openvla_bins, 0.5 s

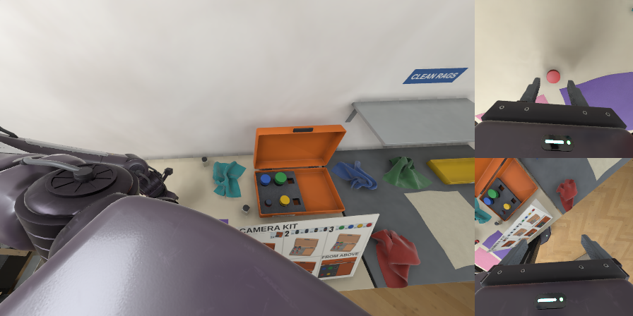R 464 93 174, 0 58 81, 85 43 -30, 110. L -292 203 690, 0 58 81, 93 29 -21, 55. Base. Head 32 54. Camera 733, 0 -58 -81

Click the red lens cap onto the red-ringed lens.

128 128 128 128 128 128 255 127 139 143 129 129 130 121 128 128 128 128 128
